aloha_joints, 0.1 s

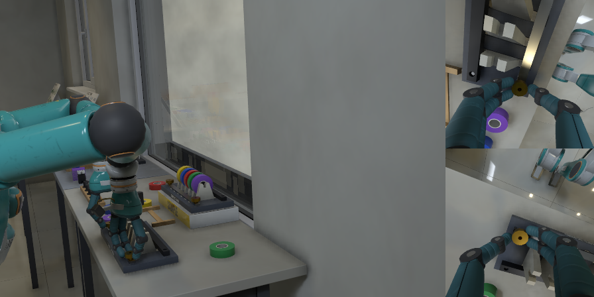R joints 124 71 -95 131 93 -73 -28, 396 -153 41, 0 -1 -100, -40 92 -1, 22, tips 0 -21 145, 12 18 146, -12 18 146. L joints 116 60 -83 127 -89 81 -73, 394 97 43, 0 1 -100, -97 -24 -1, 22, tips 0 21 145, 12 -17 146, -12 -18 146. Torso joints 342. Base. Camera 182 -1313 487, 36 91 -18, 92 -38 -6
[2.033, 1.054, -1.445, 2.225, -1.555, 1.412, -1.282, 0.17, 0.000, 0.021, 0.145, 0.012, -0.017, 0.146, -0.012, -0.018, 0.146, 2.163, 1.244, -1.657, 2.289, 1.617, -1.274, -0.495, 0.17, 0.000, -0.021, 0.145, 0.012, 0.018, 0.146, -0.012, 0.018, 0.146, 0.342, 0.000, 0.000, 0.000]

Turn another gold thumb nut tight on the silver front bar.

[2.049, 1.056, -1.459, 2.224, -1.545, 1.404, -0.848, 0.18, 0.000, 0.021, 0.145, 0.012, -0.019, 0.146, -0.012, -0.018, 0.146, 2.167, 1.247, -1.657, 2.284, 1.626, -1.273, -0.940, 0.17, 0.000, -0.020, 0.145, 0.012, 0.019, 0.146, -0.012, 0.018, 0.146, 0.341, 0.000, 0.000, 0.000]
